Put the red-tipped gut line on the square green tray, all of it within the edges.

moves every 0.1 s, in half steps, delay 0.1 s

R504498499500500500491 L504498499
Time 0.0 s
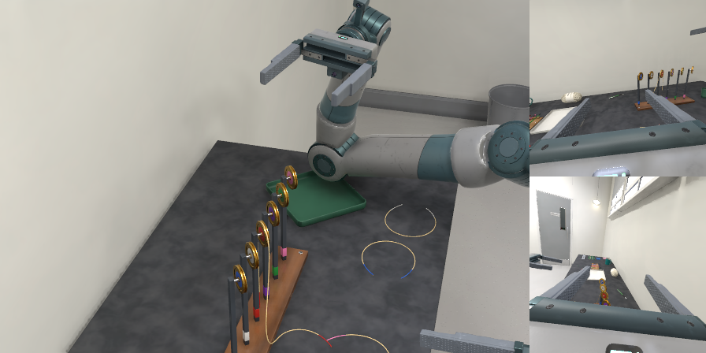C533 R512644545447507415415496553128e537721621 L544685423407510536536496593128e659741376

R496498493501504498500
R484502482502510493482
R470506463504518484500
R461512445505526476482
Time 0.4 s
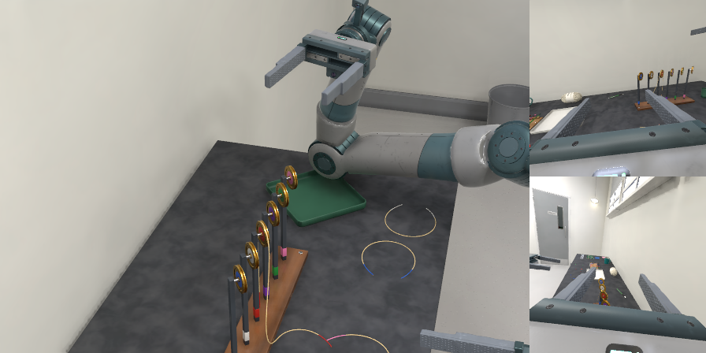C533 R509645542444510418417498556101e537718623 L544685423407510536536496593128e659741376

R463514438507530475500
R472514446506528477500
R483514455505524482500
R488512460504520484500 L502498501
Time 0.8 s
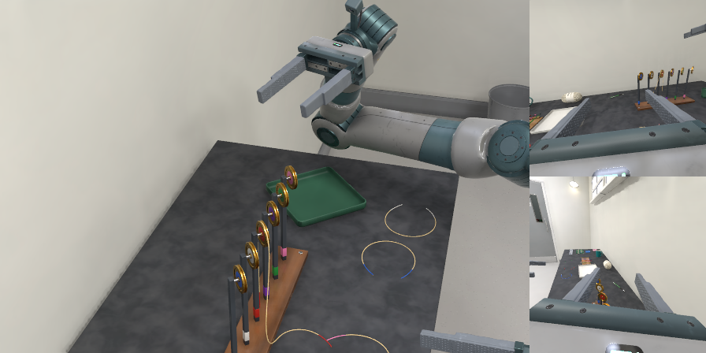C533 R504647533434521427427506568083e540701632 L544685422407510536536495593128e659741376

R490512465502518487480
R491510478501518489500e609322593
R495510485499514490500e634304586
R502510485500510492500e641294561
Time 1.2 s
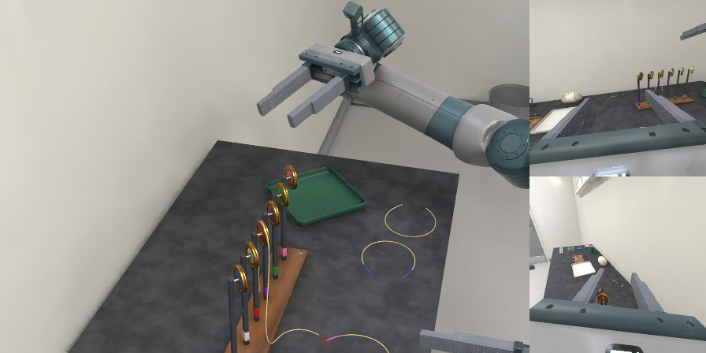C533 R502649529429526435434510575063e554675646 L544685423407510536536495593128e659741376

R505510480502508491500e608322529
R504512478502506493500e569366501
R503512476502506493500e535402485
R502510479502508493500e519420480
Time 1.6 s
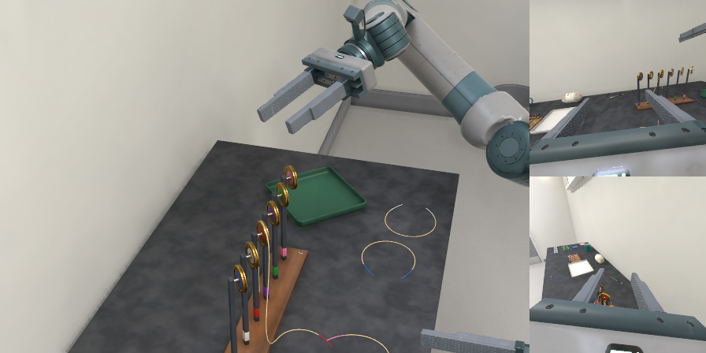C533 R502651527427529438438512578063e567655649 L544685423407510536536495593128e659741376

R503508482500508494500e514430475
R505508480500510492480e511428472
R507518467500516487500e513390446
R508530450503526480478e508350408
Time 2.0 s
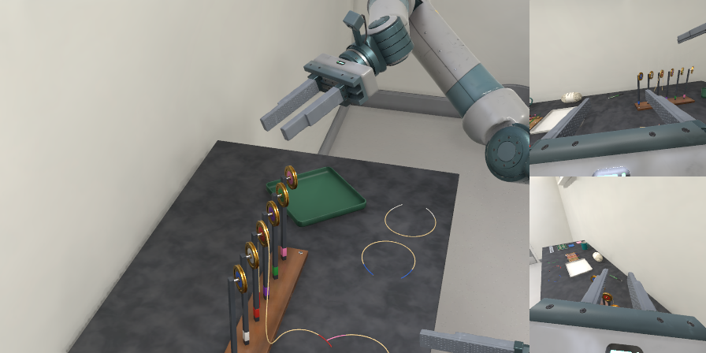C533 R502653523425533442444515581043e571640644 L544685423407510536536496593128e659741376

R516546433505536476500
R523558422505540474500
R528570419503544474500e467352316
R531578422501546475500e446388309
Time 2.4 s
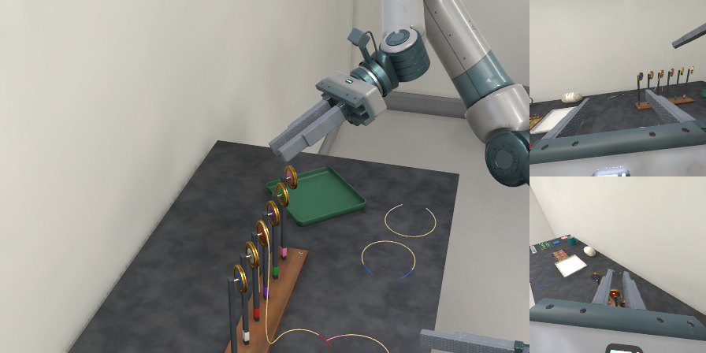C533 R504661513420545459464519591024e570613622 L544686422407510536536495593128e659741376

R532586426499546475500e422428304
R532594430498548478500e403464305
R528602438496548480500e389498307
R523610445497550482500e379528308
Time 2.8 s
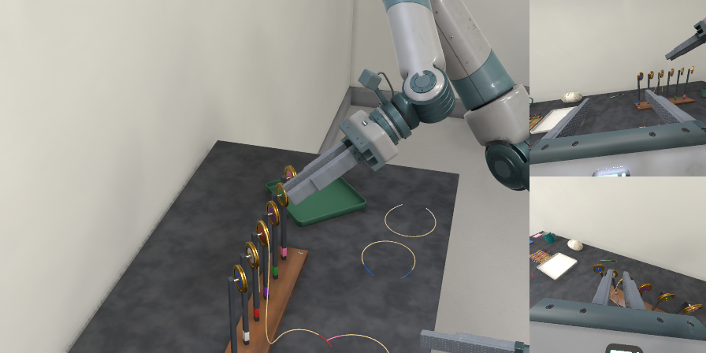C533 R508675501419555480491522597024e558604593 L544685422407510536536495593128e659741376

R514612454496548487500e371564325
R502610466495546491500e363602346
R493604475496542495500e367628374
R487590485495536497500e386630404
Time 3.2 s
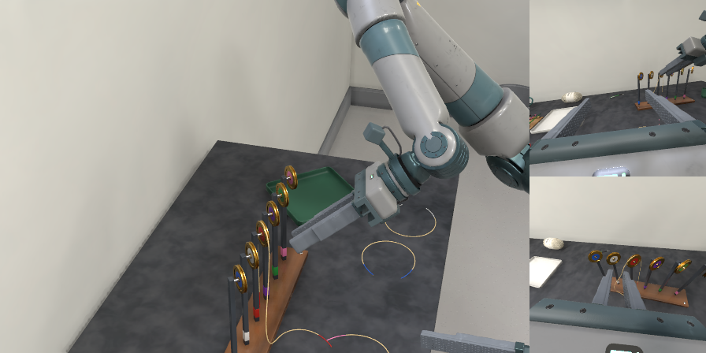C533 R510690495420559497514523596024e543610572 L544686422407510536536495593128e659741376

R486570494498528499500e416610433
R491542498
hold
hold
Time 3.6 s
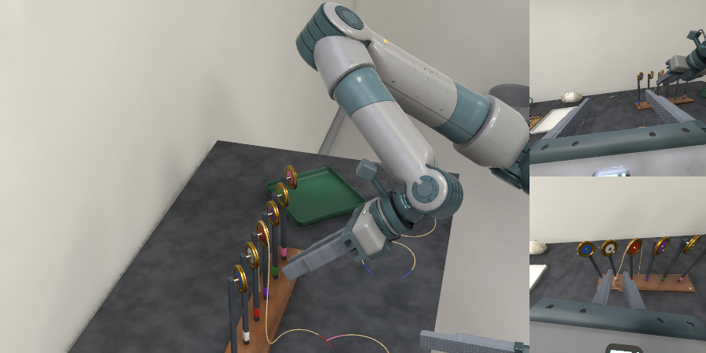C533 R507701494421560508528524593024e528628560 L544686422407510536536495593128e659741376

hold
hold
R501500502
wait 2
R503498503
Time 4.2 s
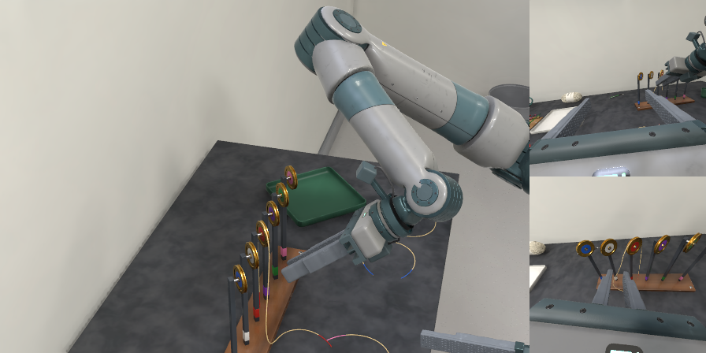C533 R507701494421560509529524593024e527629559 L544685422407510536536495593128e659741376

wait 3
R490506503
R478514504
R464528506
R454534507
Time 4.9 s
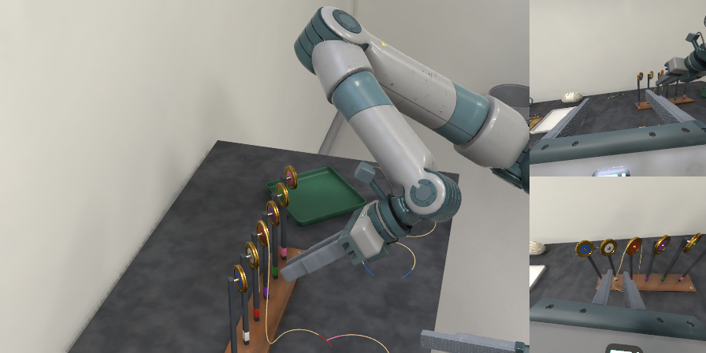C533 R506702494421560509529524593024e527630560 L544685422407510536536495593128e659741376

R454534507
R462528507
R476518505
hold
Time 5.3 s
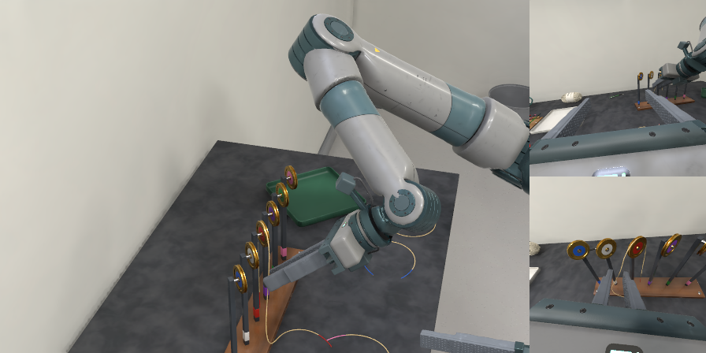C533 R499708495421560509529524593024e524634562 L544685423407510536536495593128e659741376

hold
R501498502498500501476
hold
hold
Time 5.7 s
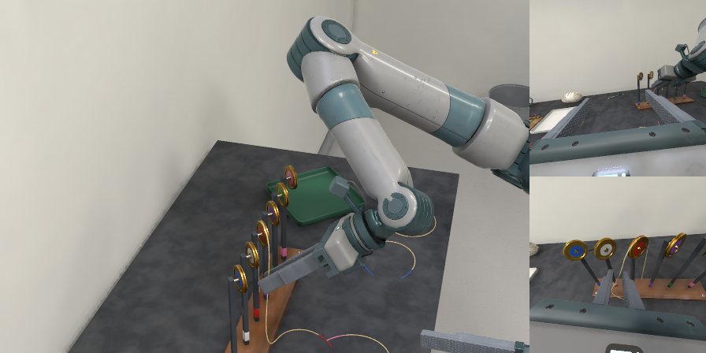C533 R498709495421560509529525593000e524635563 L544685422407510536536495593128e659741376

hold
hold
hold
hold
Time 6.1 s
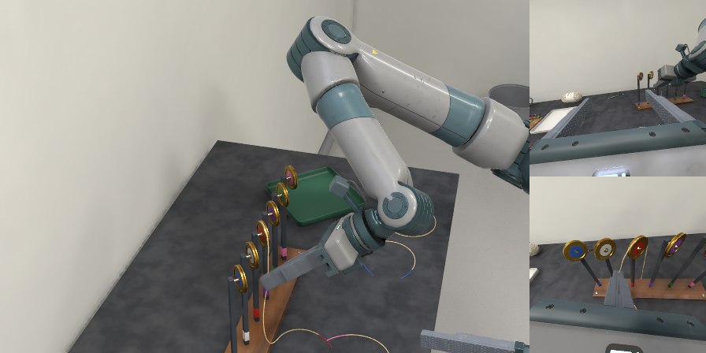C533 R498709495421560508529525592000e524635563 L544685422407510536536495593128e659741376

hold
R502498499
hold
hold
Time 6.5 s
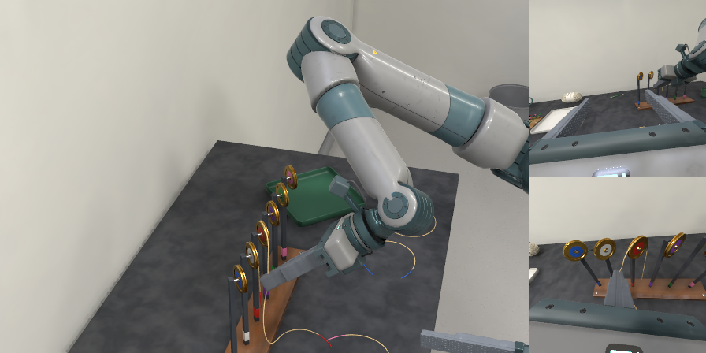C533 R498709495421560508529525592000e524635563 L544685422407510536536495593128e659741376

hold
hold
R504480499499500498500
R506462498499500496500e506490513
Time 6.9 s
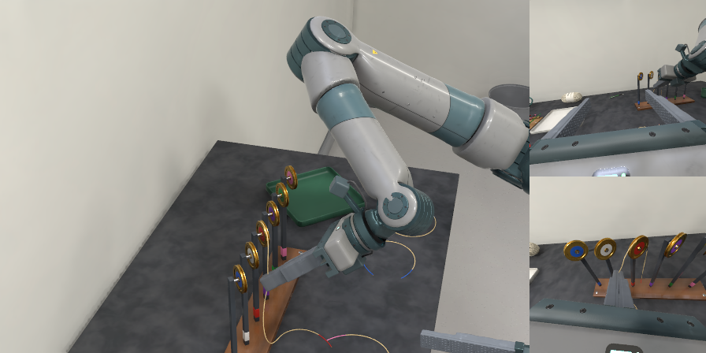C533 R498709495421560508529525592000e524635563 L544685422407510536536495593128e659741376

R508436498496498493500
R511420501492496488500
R508410506489496484500
R506408515487496483500
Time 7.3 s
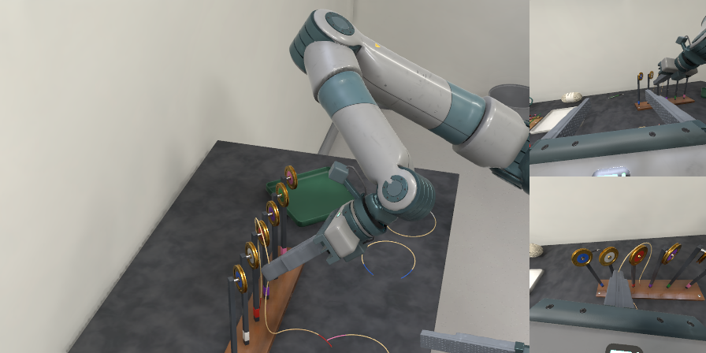C533 R498700495423564506529526592000e527631570 L544685422407510536536495593128e659741376

R505414524490496486500e521484573
R507420531493496490500e520490567
R522432533496498495500
R540440530
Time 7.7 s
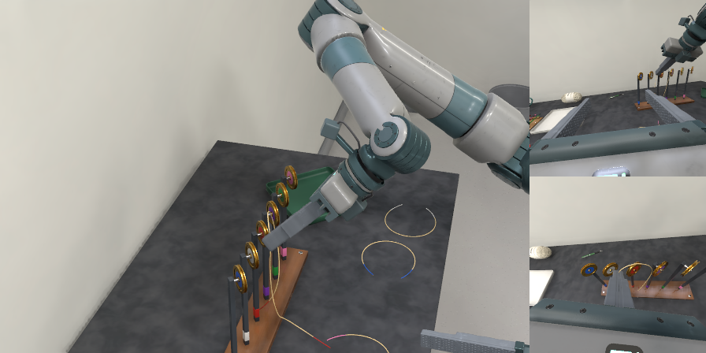C533 R499687498428570501529528591000e530628581 L544685423407510536536495593128e659741376

R565448516501500498500
R585448504506498498500
R599444511515494495500e535446477
R604438528527490492500e540446486
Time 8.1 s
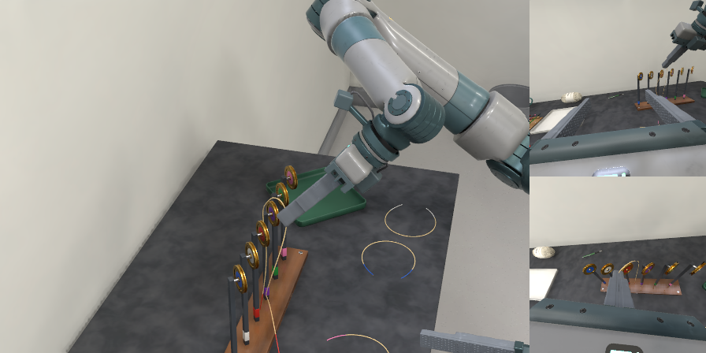C533 R509679501429570501528527592000e535621581 L544685423407510536536495593128e659741376

R595440555536486487500e546448507
R579450577541484482500e555450532
R565462593544480479500e555458553
R554472605543480477500e557466567
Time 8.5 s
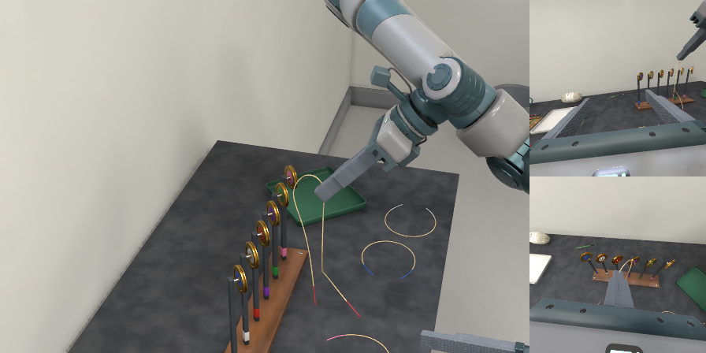C533 R522670508433574509522509597000e543613585 L544685422407510537536495593128e659741376

R548480613543478475500e552480577
R545486616542476473500e554486584
R541490619540476472500e556494590
R539494620537474470500e561498593
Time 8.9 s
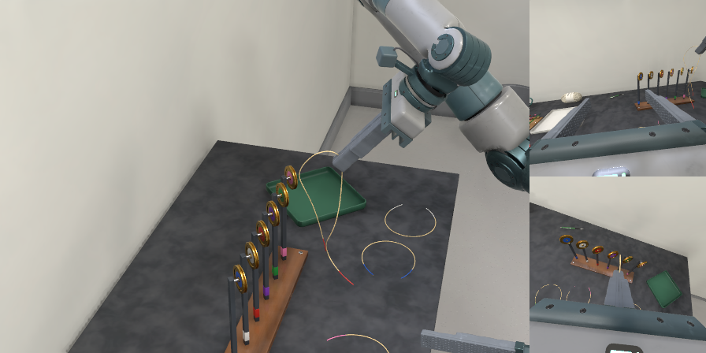C533 R530667525441579518510484598000e552610598 L544685422407510537536495593128e659741376

R536496623535474469500e566502597
R532498624532472468500e571508600
R525500626530470466500e572516602
R517500628527470465500e569526601
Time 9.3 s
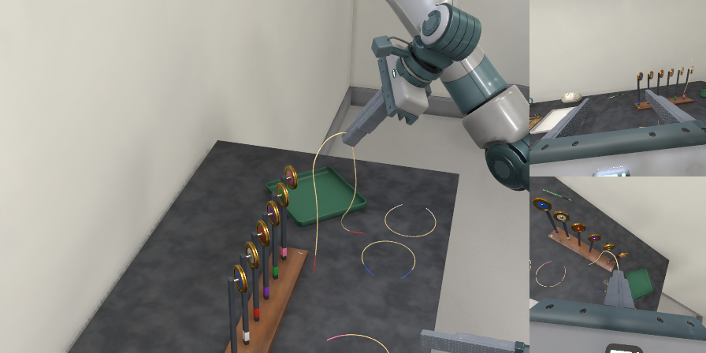C533 R535667544451584525491466594000e563612614 L544685423407510537536495593128e659741376

R505500630525468465500e566534597
R493498631523468464500e563540592
R480498631523466466500e558544583
R467498629521464467500e554540572
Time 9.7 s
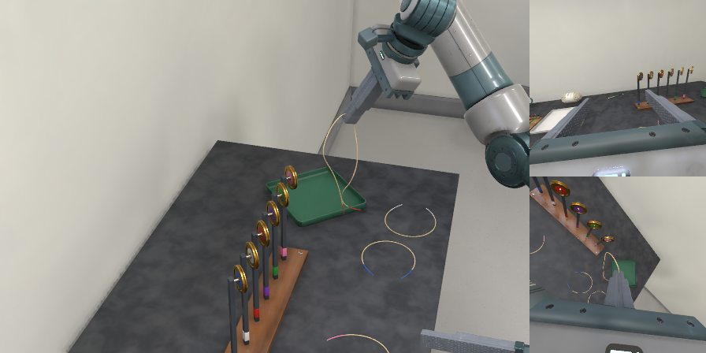C533 R535667564463588529469459585000e573618630 L544685423407510537536495593128e659741376

R454498628524464468500e554528555
R445498625525464470500e554514541
R443498617524464474500e552500527
R446496608520468477500e546492516
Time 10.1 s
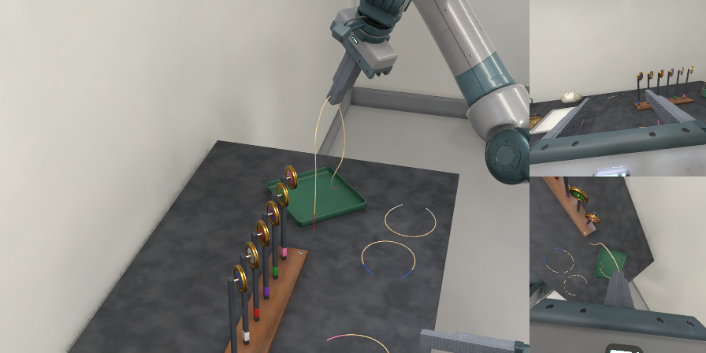C533 R528667583473591533445458572000e581622638 L544685423407510537536495593128e659741376

R452496593517472480500e539484505
R459496579516476483500e532480497
R468496562513482488500e525480493
R476494547510486491500e518480491
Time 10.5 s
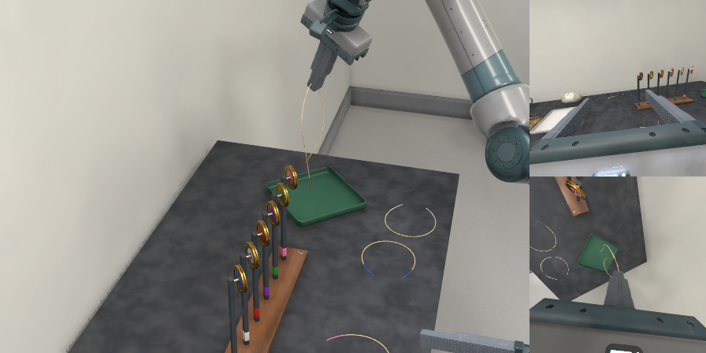C533 R520667598479591537430460559000e586621639 L544685423407510536536495593128e659741376

R488494529
hold
R500496506
hold
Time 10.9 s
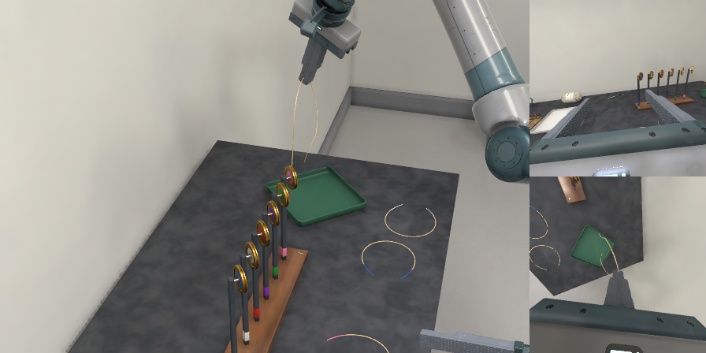C533 R518667602480590538426460554000e588619639 L544685423407510536536495593128e659741376

hold
hold
hold
hold
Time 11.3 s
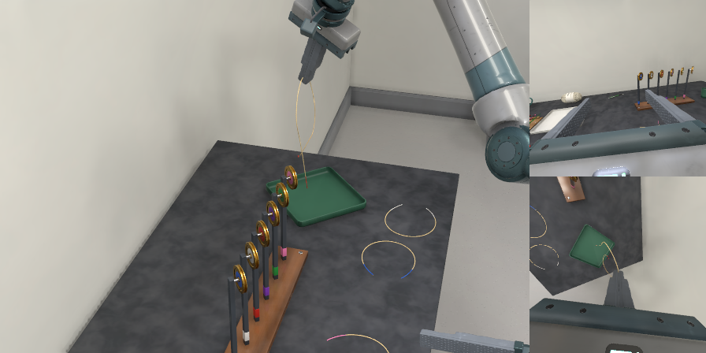C533 R518667602480590539426460554000e588619638 L544685423407510536536495593128e659741376

hold
hold
hold
hold
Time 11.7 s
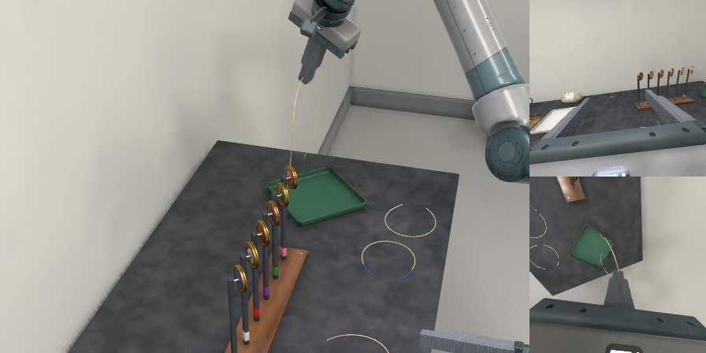C533 R518667602479590539426460554000e588619638 L544685423407510536536495593128e659741376

hold
R502516501500498500500e505494496
R505538503501494498500e512490497
R507570504503488495500e506504507
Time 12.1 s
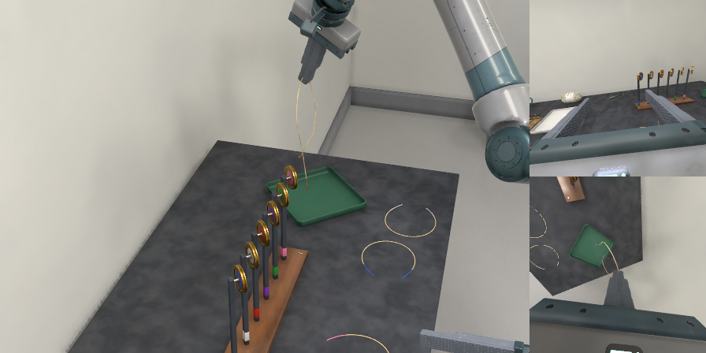C533 R517668602479590539426460554000e589619638 L544685423407510536536495593128e659741376

R514596504504482493500
R518614503505474490500
R523622501508466485500
R534622502508462483500
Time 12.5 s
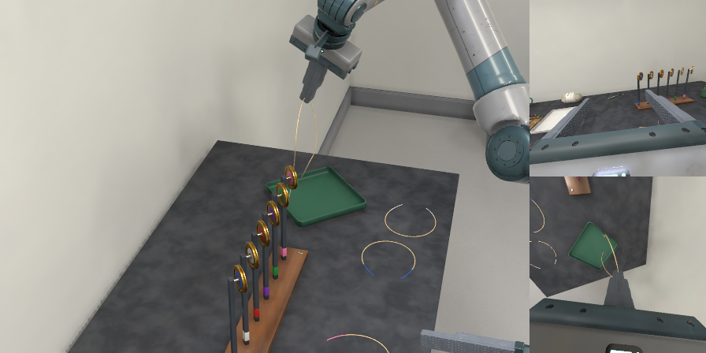C533 R519683603479590539419462545000e588624642 L544685423407510536536495593128e659741376

R544620502509460483500
R556616505508460483500
R560614505508462483500
R554616505508462483500
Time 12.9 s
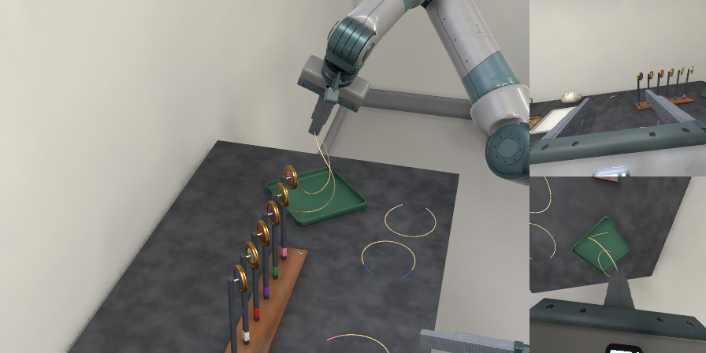C533 R525702604479590539409468525000e587633648 L544685423407510537536495593128e659741376

R541618505508462483500
R514620498508464483500
R488618493508466485500
R456608492507470488500
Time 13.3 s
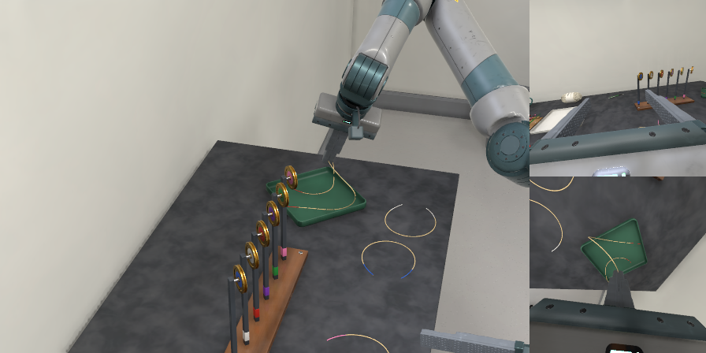C533 R530718605479590539404474507000e585639651 L544685423407510536536495593128e659741376

R435594498505476490500
R428572523504480493500
R432550547504482493500
R449528559503486495500
